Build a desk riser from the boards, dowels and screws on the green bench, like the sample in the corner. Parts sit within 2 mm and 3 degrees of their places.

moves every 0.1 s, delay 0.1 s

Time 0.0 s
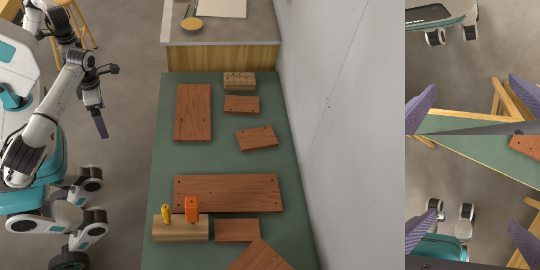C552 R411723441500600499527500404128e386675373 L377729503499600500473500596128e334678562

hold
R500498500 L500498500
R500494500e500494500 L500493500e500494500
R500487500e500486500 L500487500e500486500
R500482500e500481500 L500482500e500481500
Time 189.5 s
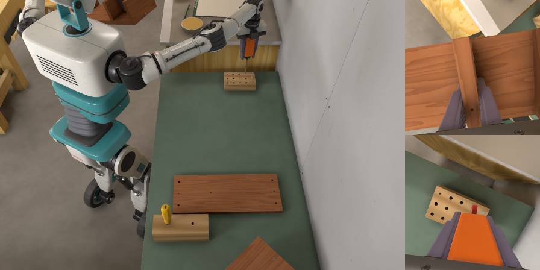C552 R548760571499600501596501527042e506688509 L407714598526596487583471452017e322681609

R500511500
R500512500
hold
L501496501
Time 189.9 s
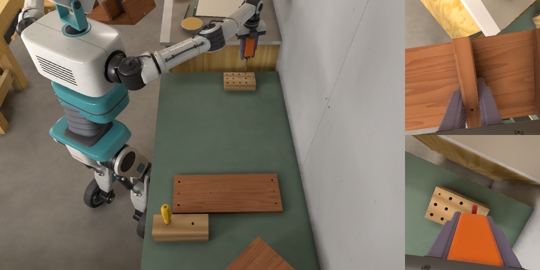C552 R548760572500600502596500526042e506689509 L407714597526596487583471452017e322681609

hold
R499507498
R498500498
R498487498
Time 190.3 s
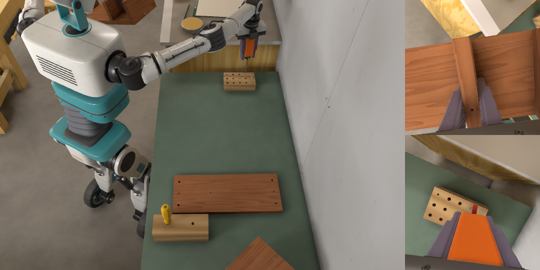C552 R548762572500600502596499527042e506688509 L407714598526596487583471452017e322681609

R499471499
R499469499
R500474499
R500484499
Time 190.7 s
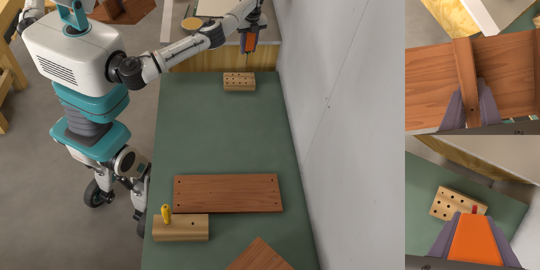C552 R548751572499600501596501527042e505685509 L407714598526596487583471452017e322681609

R500492500
hold
hold
hold
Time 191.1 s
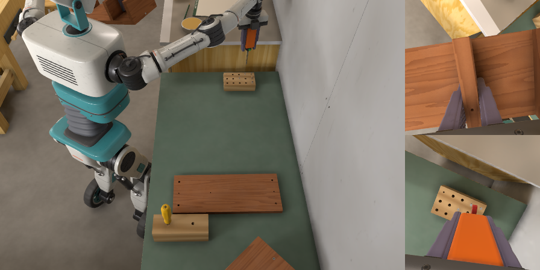C552 R548749572499600501596501527042e504683510 L407714598526596487583471452017e322681609

hold
R500499498
hold
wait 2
R498510497
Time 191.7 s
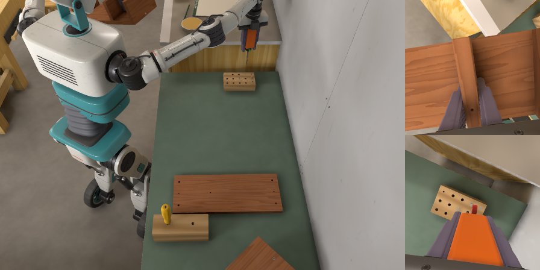C552 R548749571499600501596501527042e505683509 L407714598526596487583471452017e322681609

R497521495499500500500
R498522496e502504495
R499516499
R500510499
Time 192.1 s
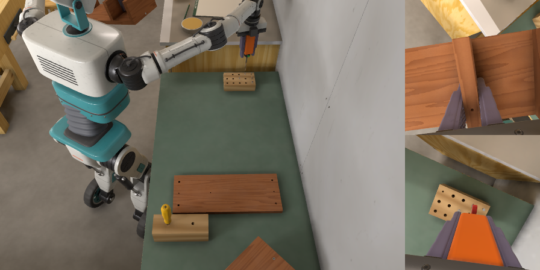C552 R547757570499600500596501527042e506685507 L407714598526596487583471452017e322681609

R500506499
R500503499
R499501500
hold
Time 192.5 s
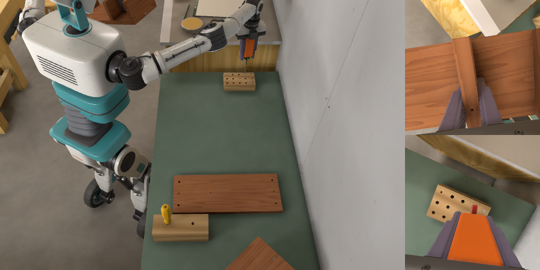C552 R547760570499600500596501527042e506687508 L407714598526596487583471452017e322681609

hold
R500500500
R500501500
R500503500
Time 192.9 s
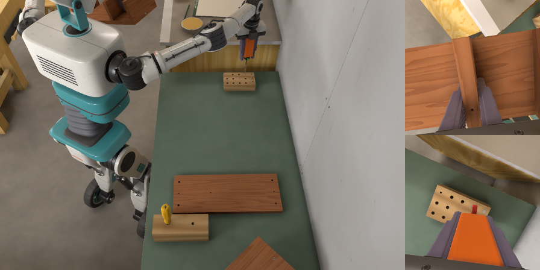C552 R547761570499600500596501527042e506687508 L407714598526596487583471452017e322681609

R499505499
R499508498
R499510497
R499511498
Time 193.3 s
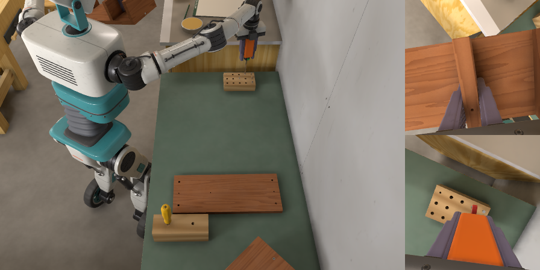C552 R547761570500600501596500527042e506687508 L407714597526596487583471452017e322681609

hold
hold
R499510498
R500504499
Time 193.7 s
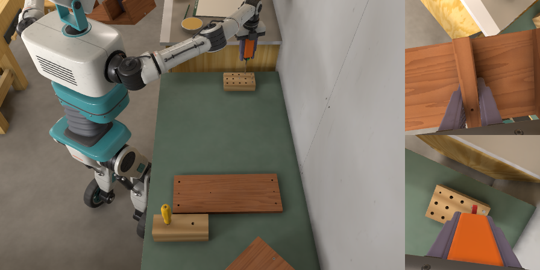C552 R547761570500600501596500527042e506687507 L407714597526596487583471452017e322681609

R500495500
R500483500
R500471500
R500469499
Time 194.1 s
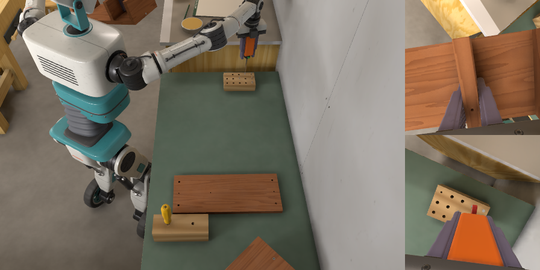C552 R548757571499600500596501527042e506686508 L408714598525596487583471452017e322681609

R500476499
R500486499
hold
hold
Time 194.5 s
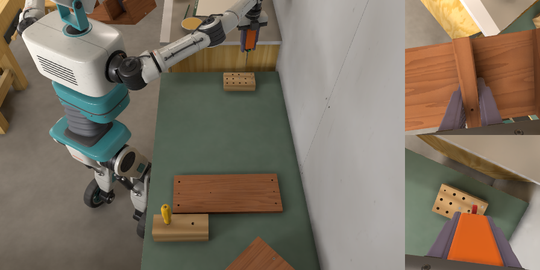C552 R548749570499600500596501527042e505682509 L407714598526596487583471452017e322681609

hold
R500510500
R500521500
R500522499
R500517499
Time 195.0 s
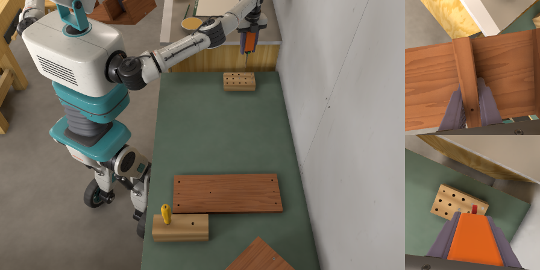C552 R547754571499600500596501527042e505685509 L407714598526596487583471452017e322681609

R499511499
R499507500
R500503500
R499502500
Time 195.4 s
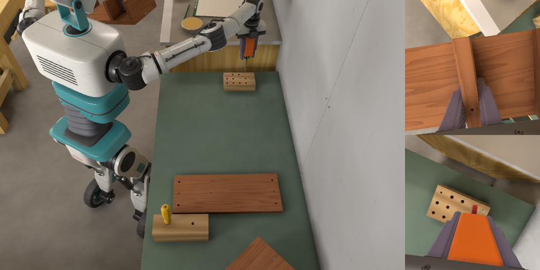C552 R548760571499600500596501527042e506687508 L407714598526596487583471452017e322681609

R499501499
R499502499
R500503499
R500504499
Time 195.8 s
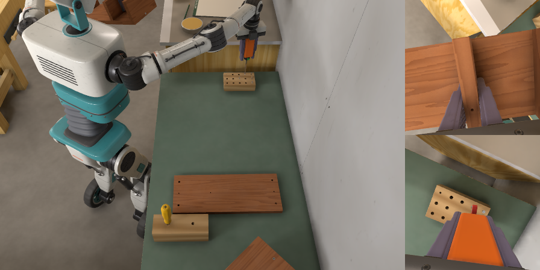C552 R547761571499600500596501527042e506688508 L407714598526596487583471452017e322681609

R499506499
R499509498
R499511498
R499513498
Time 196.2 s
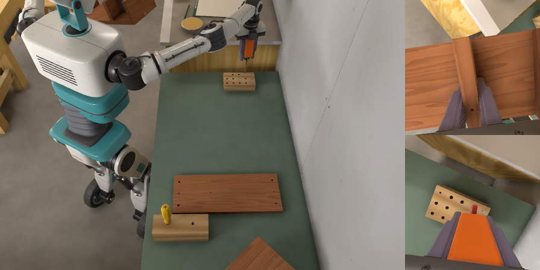C552 R547761570500600500596500527042e506688508 L407714597526596487583471452017e322681609

hold
hold
hold
hold
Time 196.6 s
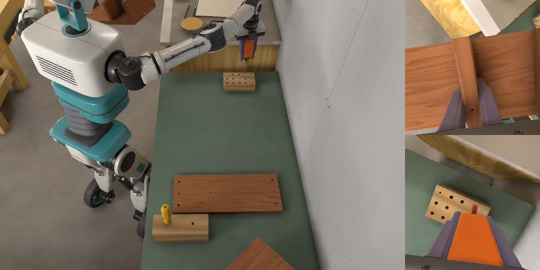C552 R547761570500600501596500527042e506688507 L407714597526596487583471452017e322681609

R500511499
R500509499
R500507499
R500505499
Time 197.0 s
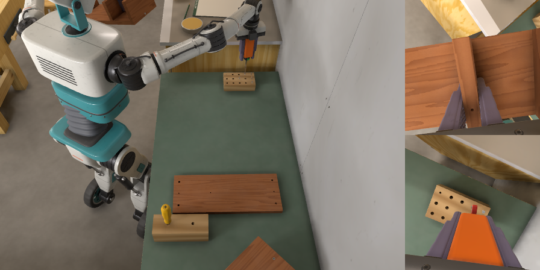C552 R547761571500600501596500527042e506688508 L407714598526596487583471452017e322681609

hold
hold
hold
hold
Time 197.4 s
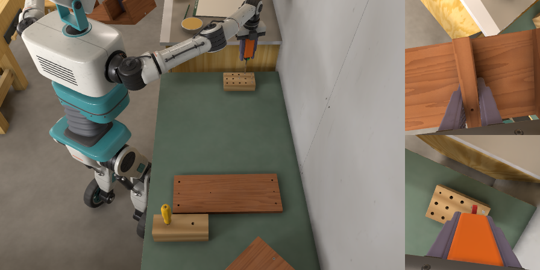C552 R547761571499600500596501527042e506688508 L407714598526596487583471452017e322681609

hold
hold
hold
hold
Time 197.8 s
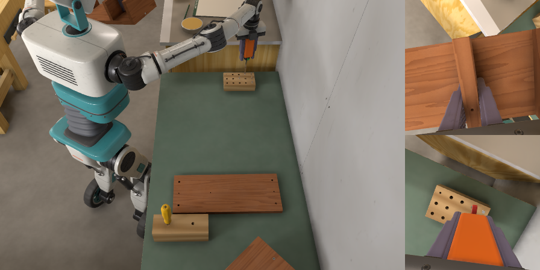C552 R547761571499600500596500527042e506688508 L407714598526596487583471452017e322681609

hold
R500505499500500500500
hold
hold
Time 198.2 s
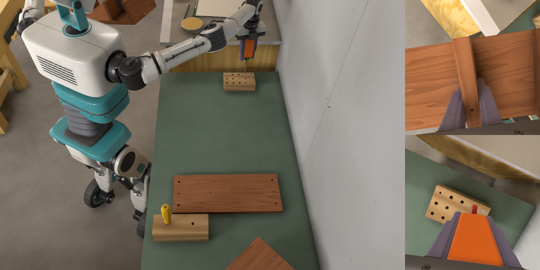C552 R547761571500600500596500527042e506688508 L407714598526596487583471452017e322681609

hold
hold
hold
hold
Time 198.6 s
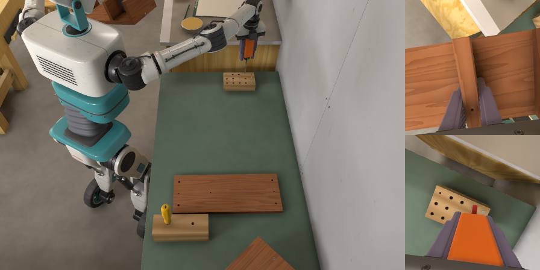C552 R547761571500600501596500527042e506688508 L407714598526596487583471452017e322681609

hold
hold
hold
hold
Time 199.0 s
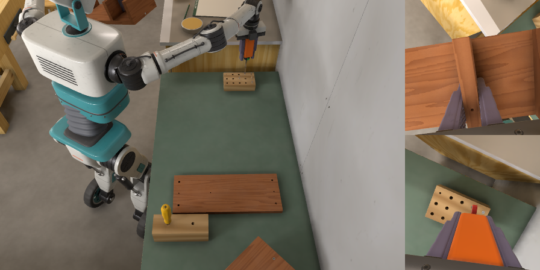C552 R547761571500600501596500527042e506688508 L407714598526596487583471452017e322681609

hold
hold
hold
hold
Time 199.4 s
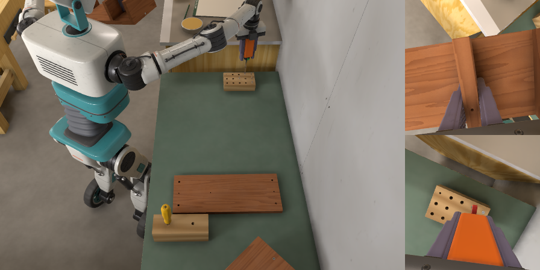C552 R547761571500600501596500527042e506688508 L407714598526596487583471452017e322681609

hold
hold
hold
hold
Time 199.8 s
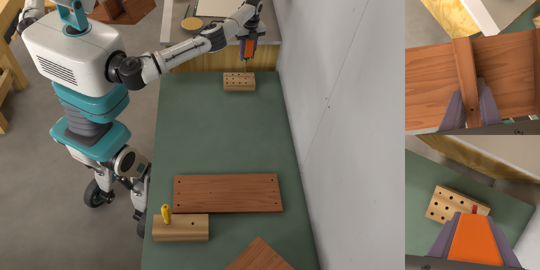C552 R547761571500600501596500527042e506688508 L407714598526596487583471452017e322681609

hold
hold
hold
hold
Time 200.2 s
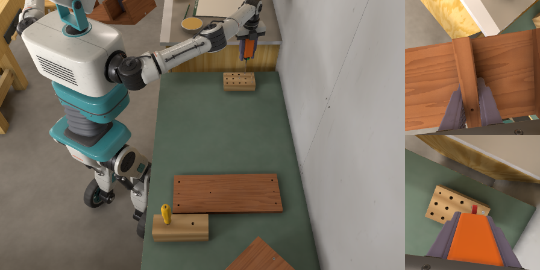C552 R547761571500600501596500527042e506688508 L407714598526596487583471452017e322681609

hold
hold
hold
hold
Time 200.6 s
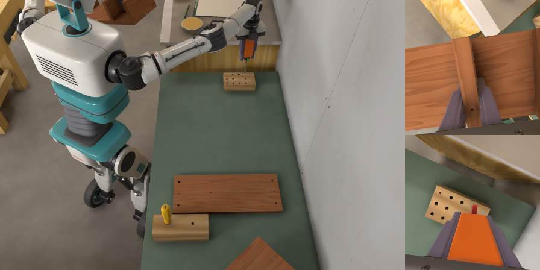C552 R547761571500600501596500527042e506688508 L407714598526596487583471452017e322681609

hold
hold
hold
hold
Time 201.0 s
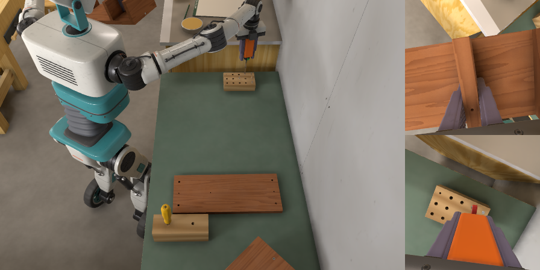C552 R547761571499600501596500527042e506688508 L407714598526596487583471452017e322681609

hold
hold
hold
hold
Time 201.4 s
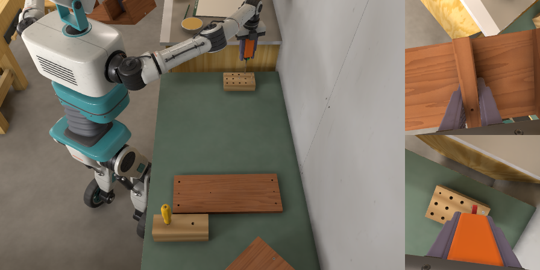C552 R547761571500600501596500527042e506688508 L407714598526596487583471452017e322681609

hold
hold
R500503499
R501501499
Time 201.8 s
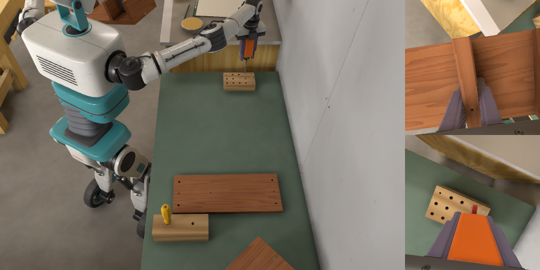C552 R547761571500600501596500527042e506688508 L407714598526596487583471452017e322681609

R501499499
R500498499
R500496499
R500495499
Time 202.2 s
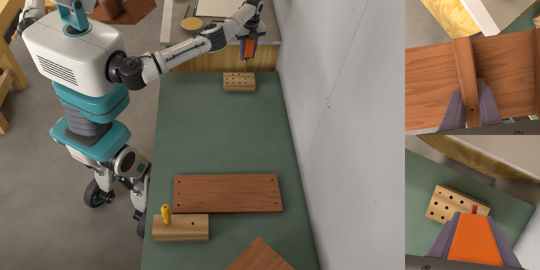C552 R547761571499600500596501527042e506688508 L407714598526596487583471452017e322681609

R500494499
R500493499
R500493500
R500493500
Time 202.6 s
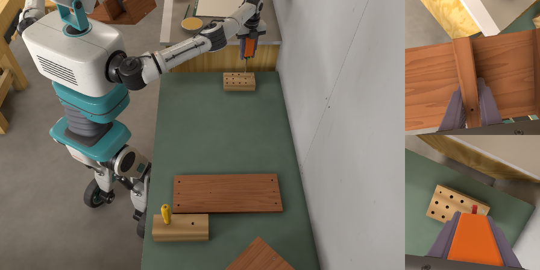C552 R548759570499600500596501527042e506687508 L407714598526596487583471452017e322681609

hold
hold
hold
R500495499
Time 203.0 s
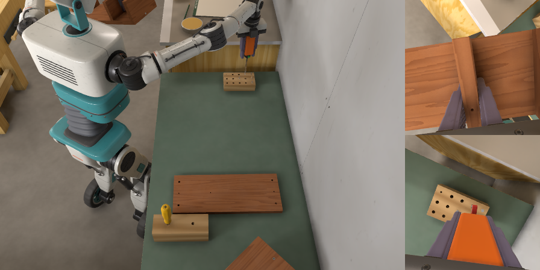C552 R548758571499600500596501527042e506686508 L407714598526596487583471452017e322681609

R500492499
R500490499
R499490499
R499489499
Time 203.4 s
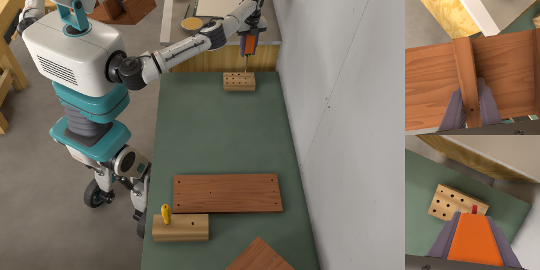C552 R548755571499600501596501527042e506685508 L407714598526596487583471452017e322681609

R499488499
R500486499
R500484499
R500489499
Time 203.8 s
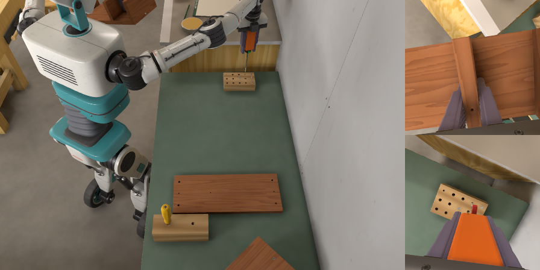C552 R548750570499600501596501527042e505683508 L407714598526596487583471452017e322681609

hold
hold
R498492498 L499496500502504501500
R494484496 L498496500504510501500
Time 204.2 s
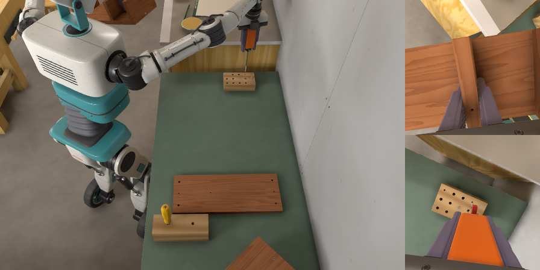C552 R547747570499600500596501527042e505682508 L407714598526596487581471450017e322681609

R486473490 L498496499506516501500
R478465484 L498496499507520501500
R476464482 L498496499508522500500
R477470483e502481475 L498496500508523500500
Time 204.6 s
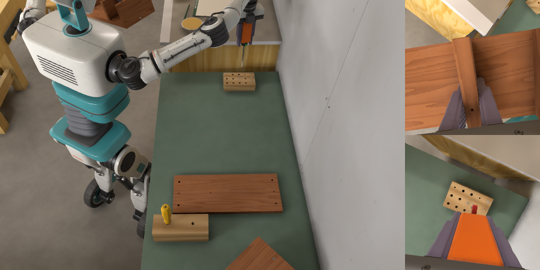C552 R541736566500600501596500527042e507676500 L407714598523596487565475428017e323682609

R485481489 L498496500507523501500
R493491495 L499496500507523501500
L499496501508523500500
L499496501508524499500e499496499
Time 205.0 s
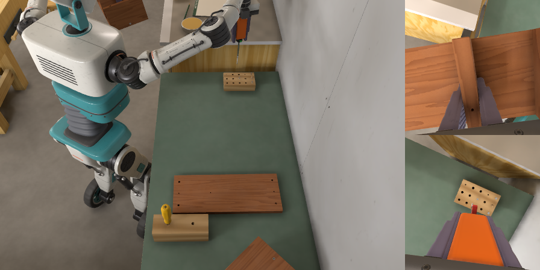C552 R536730562499600500596500527042e507670492 L407715598520597488533482407017e326683610

L499496500508523499500e497491498
R499498499 L499495500508522500500e499494499
L499495500508523500500e502498500
L499496500508524500500e498493498
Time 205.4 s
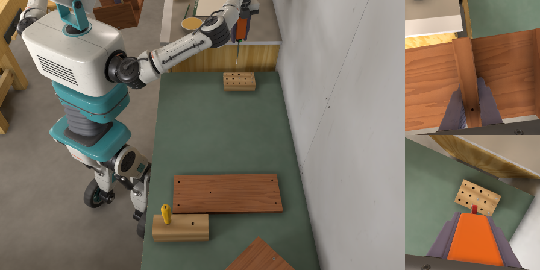C552 R535729562499600500596501527042e507670492 L407715598517598490496490401017e327681609

L499496500507524500500e496489497
L499495500507523499500e499495499
L499495500508523499500e499496499
L499495500508523499500e497490497
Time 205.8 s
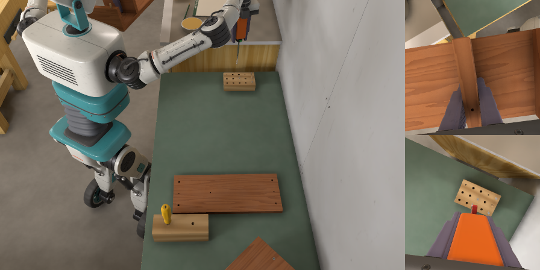C552 R536729562499600500596501527042e507670492 L406715598514599491459498409017e328679609

L500495500507523499500e498492498
L500495500506524498500e499496499
L499496500506524498500e498491497
L499495501506523498500e498491497
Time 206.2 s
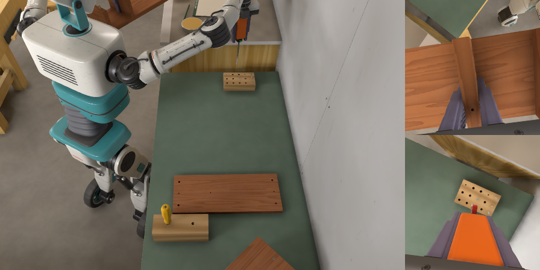C552 R536730562499600500596501527042e507670492 L406715598512599493427504432017e329677608

L500495500505523498500e500496499
L500495500505524498500e502499500
L499496500505524498500e499494498
L499495500505524498500e498491497
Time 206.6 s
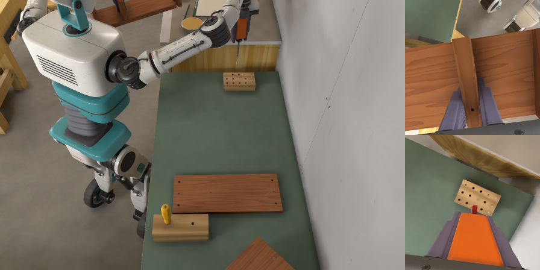C552 R536730562499600500596501527042e507670492 L406715598509599495407507464017e330675608

L499495500504524498500e501494498
L500495500504524498500e501494498
L500496500503523498500e499491497
L499496499503523498500e500494498
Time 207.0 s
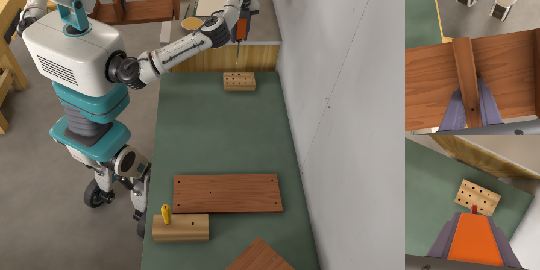C552 R536730562499600500596501527042e507670492 L406715599507600497400507503017e330673607

L499495499503524498500e501495498
L499496499502524498500e500492497
L500495500501524498500e501494498
L500495500501524499500e503497499
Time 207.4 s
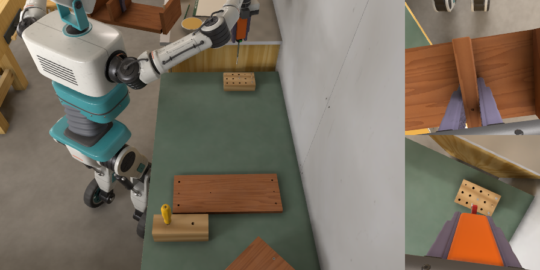C552 R536730562499600500596501527042e507670492 L405715599504600498409504541017e331670606

L499496499501524499500e502493497
L499496499501523499500e501493497
L500495499500523499500e502497499
L500495499500522499500e504502501
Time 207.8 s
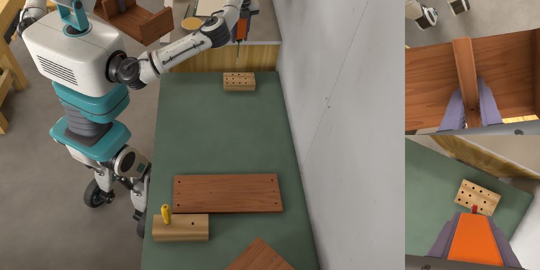C552 R536730562499600500596501527042e507670492 L405715599502600500431501573017e332668605

L499496499499517499500e503502501
L499496499499511499500e502500500
L500496499498505499500e501499500
hold
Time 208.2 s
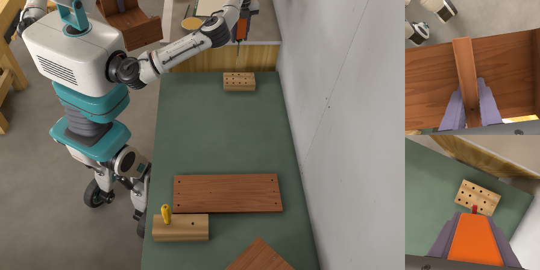C552 R536729562499600500596501527042e507670492 L405715599500600501451499587017e333669606

hold
hold
L499495498498501499500
hold
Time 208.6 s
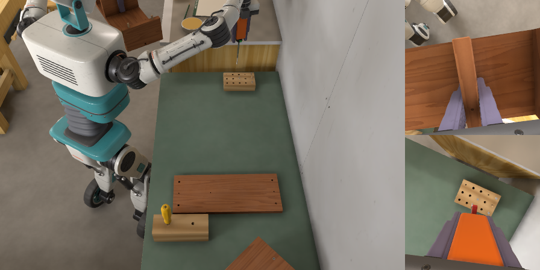C552 R536730562499600500596501527042e507670492 L405715599500600500451500587017e333669606

B497500496
B487500486
B474501471
R499497495 L500494495 B461501457
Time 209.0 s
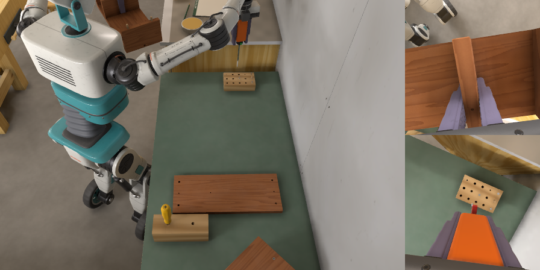C552 R536730551499600500597501522042e504670482 L407715594500600500455500589017e335669603

B451502445
R500497497 B444503437
R499497498 L499495498498501498500 B441504433
L499496498 B440504433
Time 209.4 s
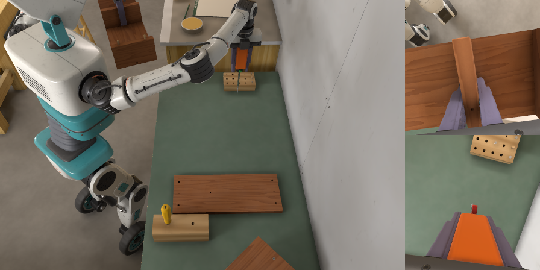C552 R532730507499600501600501506042e492670450 L411715570500600500471500596017e341669593

B443504436
B449503442
R500499501 B458502451
L500496501 B469501464
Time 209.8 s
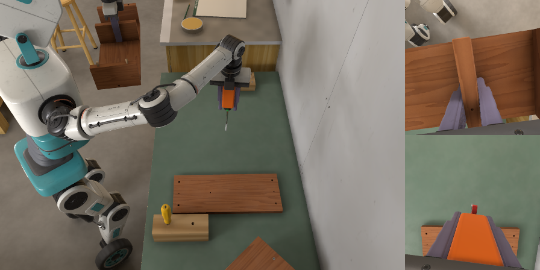C552 R515729453500600501599500486042e461670401 L411715540501600500492500600017e348669576

R500500502 B481501479
R500499503 L500496502
R500499504 L499497502498499499500
hold
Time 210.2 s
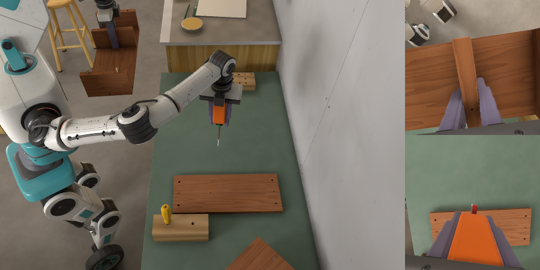C552 R511729445500600501598500482042e455670394 L410715535501600500495500600017e348669573

L500496499497500500500
R499498497
L499495498
L499496499498500500500
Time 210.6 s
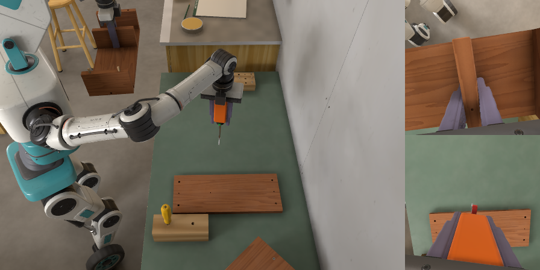C552 R511730445500600501598501482042e456670395 L410715536501600500495500600017e348669573

hold
hold
L499495499
B501500495
B504500482
